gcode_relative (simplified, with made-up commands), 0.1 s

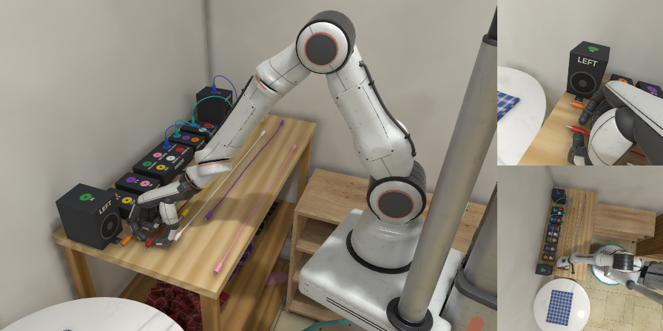R 580 291 840, -9 41 -91, 97 25 1, 6, tips 25 47 155, 25 87 156, 9 62 106, -14 57 94, -30 55 84. Base. Camera -112 773 1620, 50 -67 -55, -80 -60 1

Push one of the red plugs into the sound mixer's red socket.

G91 G1 X0.1 Y0.1 Z-1.2 A0.0 B0.0 C0.0 S6.7
